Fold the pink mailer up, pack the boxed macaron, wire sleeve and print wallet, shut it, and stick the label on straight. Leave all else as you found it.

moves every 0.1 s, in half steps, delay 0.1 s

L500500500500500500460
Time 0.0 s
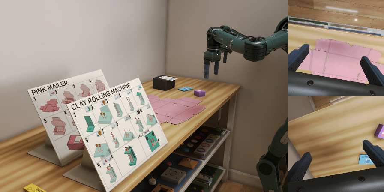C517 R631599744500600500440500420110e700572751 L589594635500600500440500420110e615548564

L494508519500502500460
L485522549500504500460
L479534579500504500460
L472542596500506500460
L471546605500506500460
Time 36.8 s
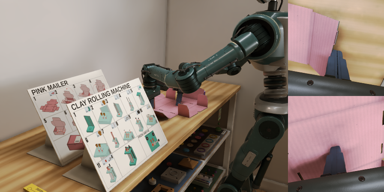C517 R551644657484597480441474424000e632591688 L510634608506600506438508422000e542575538

L528486537519500486500
L532496542518500488500
L532506542512500491500
L529510539507500494500
L517508523
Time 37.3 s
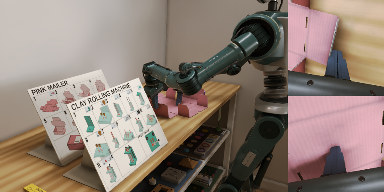C517 R551644657484597480441474424000e632591688 L517632617516597520440525424000e544577539

hold
L500504502
hold
hold
L500520500495500503500
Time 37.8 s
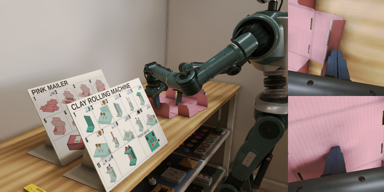C517 R551644657484597480441474424000e632591688 L519632619516597521440526424000e544578540

L498538498489500506500
L497548497480500512500
L495544495476500520500
L498542498476500520500
L501536504483500514500
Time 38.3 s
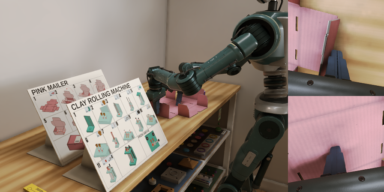C517 R551644657484597480441474424000e632591688 L518640618505600506439508421000e545579544

L503516505491500506500
L506498507
L508482510
L511470512500500500500
L514466517
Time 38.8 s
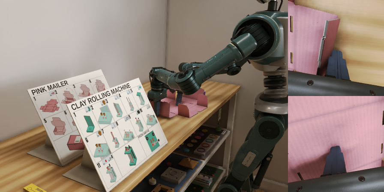C517 R551644657484597480441474424000e632591688 L518640618500600500439500421000e545580548

R500514500 L517466521
L520466528
L526468533
L531472540
L535476546
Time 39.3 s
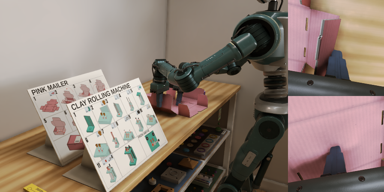C517 R551643658484597480441475423000e632591688 L522631622499600499439498421000e543577550

L537486547
L535496546e502500530
L523508532
L509518512
L488526484
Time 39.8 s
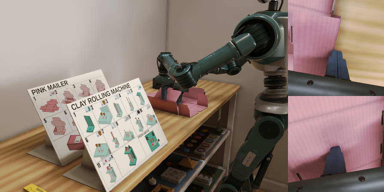C517 R551644658484597480441474423000e632591688 L528625631500600500439500421000e543576557

L472530463
R500506498 L460526449
R502496498 L457512446
R502474500 L458476448
R510450508 L466442458502500500500
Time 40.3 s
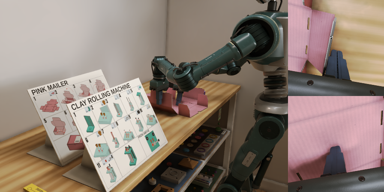C517 R551642658484597480441474424000e632591689 L519626619501600500438500421000e541575547

R531438538500500500500 L479416486505500497500
R554444568503500497500 L496408517508500492500
R565450584507500492500e550472561 L528440551512500489500
R568452586510500490500e547466557 L555486576512500489500e504506544
R568456586512500489500e548466551 L570524585512500489500
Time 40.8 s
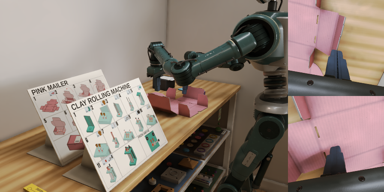C517 R562628672487598483440479423000e640587699 L520610623506600508439510422000e539570547

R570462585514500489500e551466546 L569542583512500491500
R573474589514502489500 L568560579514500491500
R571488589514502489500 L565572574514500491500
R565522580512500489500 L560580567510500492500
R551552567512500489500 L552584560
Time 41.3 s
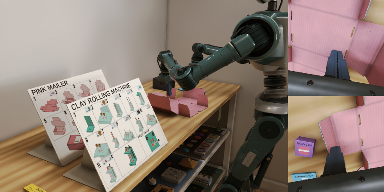C517 R582623697497600496438495421000e657577712 L539626646516597519440525424000e547580562

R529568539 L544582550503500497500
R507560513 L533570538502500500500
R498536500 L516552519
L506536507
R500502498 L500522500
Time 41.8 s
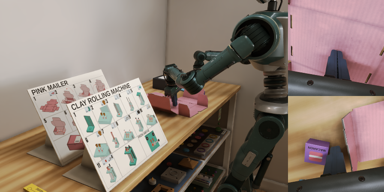C517 R586634702500600500438500422000e660579711 L546641654517597520440526424000e553585569

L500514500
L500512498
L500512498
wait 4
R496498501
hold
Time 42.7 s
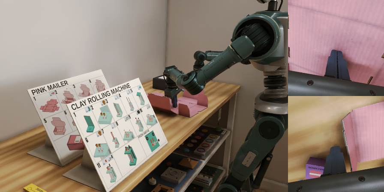C517 R586634701500600500438500422000e660579711 L546643654516596521440526424000e554586569

hold
hold
R490522492502498500500
R480540482
R476548475
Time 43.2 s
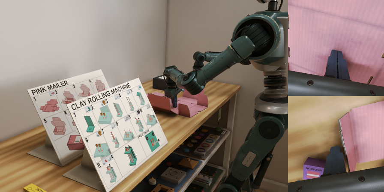C517 R583638699500600500439500421000e658581709 L546643654516596521440526424000e554586569

R478542474
R481532478
R487518486
R492500492
R494488493
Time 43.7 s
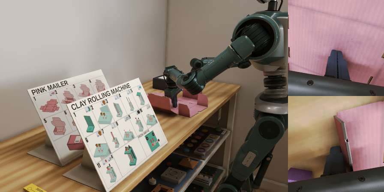C517 R580645695500600501439500421000e654585706 L546643654516596521440526424000e554586569

R494476493
R492468492
R489464486
R486464483
R480466476
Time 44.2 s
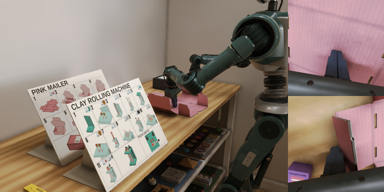C517 R578637693500600501439501421000e652584706 L546643654516597520440526424000e554586569

R475468469
R472470463
R469476462
R477490470
R489504486
